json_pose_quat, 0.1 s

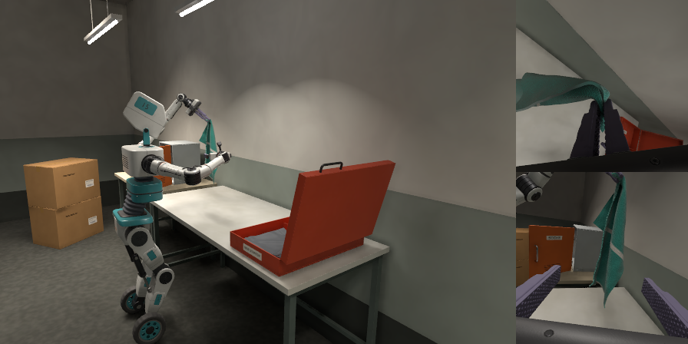R 491 -136 1199, 23 97 -7, 97 -23 1, 128. L 579 174 1425, 60 -47 -65, 45 -46 76, 8. Base. Camera -467 -2170 1512, 53 83 -19, 84 -54 1
{"right": {"position": [0.491, -0.136, 1.199], "rotation": [0.420, -0.574, -0.455, -0.536], "gripper": 0.128}, "left": {"position": [0.579, 0.174, 1.425], "rotation": [0.371, 0.832, 0.362, 0.200], "gripper": 0.008}, "base": [0.000, 0.000, 0.000]}

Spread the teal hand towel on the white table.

{"left": {"position": [0.579, 0.174, 1.426], "rotation": [0.371, 0.831, 0.362, 0.200], "gripper": 0.007}}
